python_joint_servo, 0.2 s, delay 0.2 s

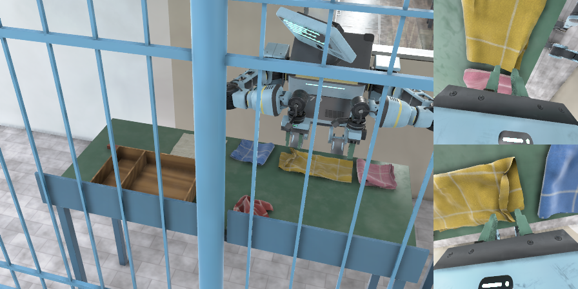R joints 118 29 -78 113 91 -101 84, 444 -88 70, 1 0 -100, 0 -100 0, 38. L joints 122 41 -84 125 86 -94 -6, 435 146 61, 13 0 -99, -99 0 -13, 24. Torso joints 340. Base. Camera 2039 36 1170, -79 -23 -58, -28 96 0
right.servo_j([2.066, 0.497, -1.363, 1.970, 1.586, -1.755, 1.467])
right.gripper.move(0.038)
left.servo_j([2.127, 0.713, -1.459, 2.182, 1.504, -1.648, -0.105])
left.gripper.move(0.024)
torso.move(0.340)
base.move(0.000, 0.000, 0.000)

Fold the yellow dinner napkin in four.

right.servo_j([2.039, 0.545, -1.365, 2.088, 1.581, -1.747, 1.535])
